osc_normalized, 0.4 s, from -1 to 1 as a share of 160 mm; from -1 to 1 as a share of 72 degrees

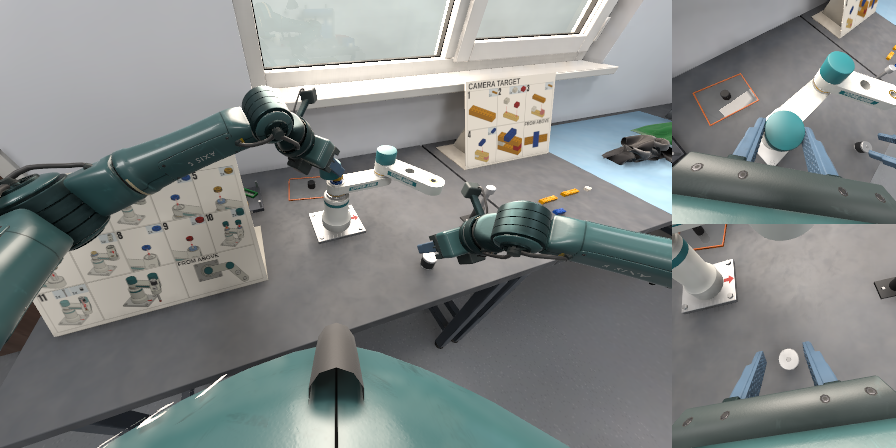R 455 -223 84, 53 18 -83, 32 -95 0, 52. L 582 17 208, 54 -40 -74, -60 -80 0, 50. Base. Head 0 45. Camera 111 0 497, 71 0 -71, 0 -100 0

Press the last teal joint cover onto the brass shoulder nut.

[0.000, 0.000, 0.000, 0.000, 0.000, 0.000, 0.06, 0.107, -0.084, -0.061, 0.000, -0.004, 0.006, 0.28, 0.000, 0.000, 0.000, 0.000, 0.000]
